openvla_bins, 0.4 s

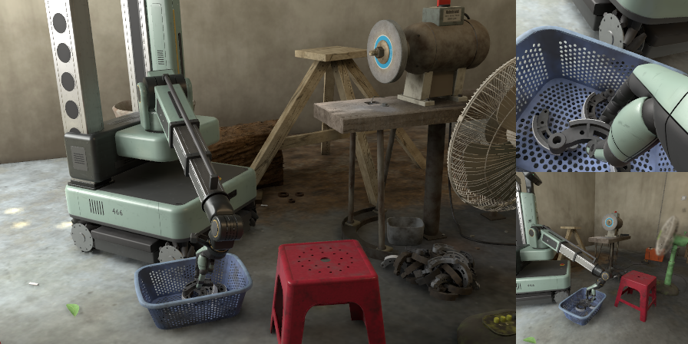R -173 321 1667, -24 96 13, -26 -19 95, 9, tips 16 31 124, 15 64 125, 6 45 63, -10 43 56. Camera 927, -4 -95 -31

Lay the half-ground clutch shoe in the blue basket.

129 137 131 128 128 128 0 128 128 128 128 128 128 128 128 128 128 128 128
